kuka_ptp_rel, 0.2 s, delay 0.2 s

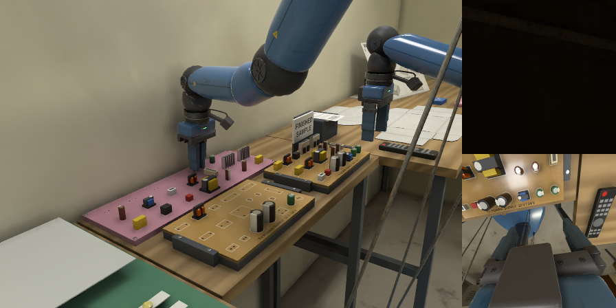R joints 13 -32 137 0 -105 -13, 230 -250 93, 0 0 -100, 0 -100 0, 94. L joints -19 30 57 -2 -82 20, 596 41 20, 9 0 -100, 0 -100 0, 12. Torso joints 744. Camera -67 723 382, 59 -74 -34, -79 -61 -4

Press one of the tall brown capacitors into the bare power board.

R: PTP_REL {A1 -0.02, A2 -0.05, A3 0.05, A4 0.00, A5 0.02, A6 0.02}
L: PTP_REL {A1 -0.03, A2 -1.85, A3 6.64, A4 0.01, A5 -4.75, A6 -0.09}
L: GRIP(5.7)
